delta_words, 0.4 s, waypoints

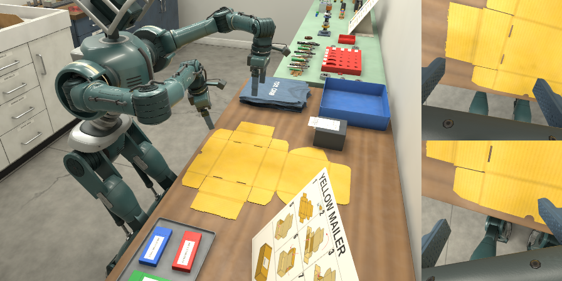R -4 600 1100, 29 92 26, 9 24 -97, 110. L 174 513 1159, 0 100 0, -34 0 -94, 110. Base. Camera 746, 0 54 84, 100 0 0

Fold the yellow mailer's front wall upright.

R left 60 down 10 near 27 tipnear 11 cw 18 tipleft 19 L right 0 B500500500
